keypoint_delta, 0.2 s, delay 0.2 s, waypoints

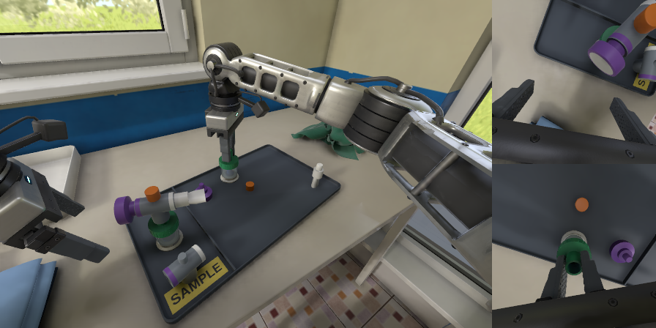R -44 276 424, -1 100 0, -28 0 -96, 20. L -252 266 194, 23 94 25, 74 0 -68, 110. Base. Head -15 36. Camera 1117, 0 59 81, 100 0 0

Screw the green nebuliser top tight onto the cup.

R500500500503500510497500491 L498501499503499502503500503 B500500500 E498499
